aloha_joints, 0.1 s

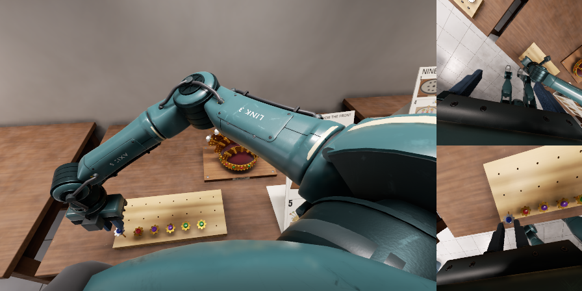R joints 85 -2 -113 76 -88 65 -72, 422 73 118, -1 2 -100, -48 -88 -1, 21. L joints 123 41 -98 92 -64 104 -128, 449 201 485, 0 0 -100, 0 -100 0, 110. Torso joints 456. Base. Head -36 46. Camera 95 -47 636, 57 -41 -72, -58 -81 0
[2.150, 0.721, -1.702, 1.605, -1.126, 1.807, -2.232, 1.00, 1.483, -0.043, -1.981, 1.332, -1.542, 1.140, -1.254, 0.19, 0.456, 0.000, 0.000, 0.000, -0.622, 0.798]

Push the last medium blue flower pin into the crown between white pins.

[2.150, 0.721, -1.702, 1.606, -1.125, 1.807, -2.231, 1.00, 1.445, -0.057, -1.999, 1.291, -1.559, 1.117, -1.269, 0.18, 0.456, 0.000, 0.000, 0.000, -0.620, 0.796]
